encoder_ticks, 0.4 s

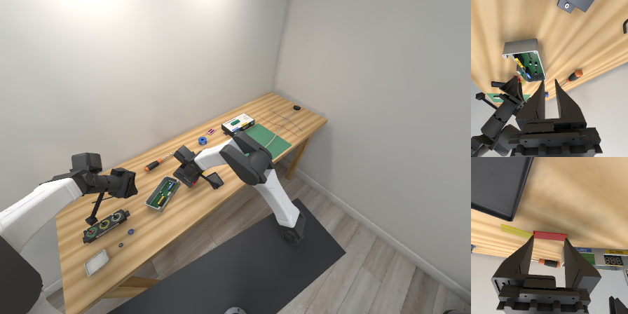R joints 29 39 94 13 89 -4, 503 -57 14, 48 28 -83, -54 84 -3, 59. L joints 11 23 95 33 70 -33, 500 179 117, 39 -43 -81, 76 65 2, 20. Camera 21 -38 703, 57 -32 -76, -49 -87 0
2376,2490,3121,2195,3065,2003,59,2170,2305,3126,2422,2841,1669,20

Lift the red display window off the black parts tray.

2372,2488,3121,2202,3021,1921,55,2170,2305,3126,2422,2841,1669,20
